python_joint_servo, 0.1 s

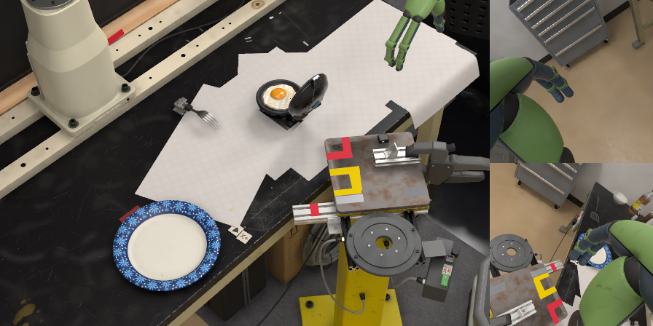R joints 10 -34 -13 115 -9 57 -28, 314 -480 399, 0 0 -100, 100 0 0, 118, tips 15 -28 141, 23 110 144, 6 110 144. L joints -40 21 4 97 -49 56 63, 554 -39 352, 0 0 -100, -100 0 0, 118, tips 15 27 141, 23 -110 144, 6 -110 144. Torso joints 355. Camera 1355 166 1520, -41 -47 -78, -71 70 -5
right.servo_j([0.179, -0.593, -0.220, 2.006, -0.160, 0.995, -0.491])
right.gripper.move(0.118)
right.move_thumb(0.015, -0.028, 0.141)
right.move_index(0.023, 0.110, 0.144)
right.move_middle(0.006, 0.110, 0.144)
left.servo_j([-0.696, 0.360, 0.063, 1.689, -0.862, 0.975, 1.096])
left.gripper.move(0.118)
left.move_thumb(0.015, 0.027, 0.141)
left.move_index(0.023, -0.110, 0.144)
left.move_middle(0.006, -0.110, 0.144)
torso.move(0.355)

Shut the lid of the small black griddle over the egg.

right.servo_j([0.178, -0.592, -0.222, 2.005, -0.160, 0.996, -0.492])
right.move_thumb(0.015, -0.027, 0.141)
left.servo_j([-0.697, 0.361, 0.063, 1.687, -0.861, 0.977, 1.095])
